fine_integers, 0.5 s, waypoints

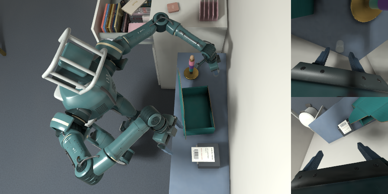R 523 -90 386, 44 0 -90, 0 100 0, 110. L 547 472 88, 22 15 -96, -55 84 1, 61. Base. Camera 653 -362 1456, -27 34 -90, 91 40 -13
52286,-9038,38583,-16,26887,-4,11000,54672,47236,8791,-8193,27644,1262,6062,0,0,0

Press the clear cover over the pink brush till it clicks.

52264,-9056,38593,-14,26887,1,11000,55088,47813,7452,-8179,27563,1245,6062,-3,0,-2
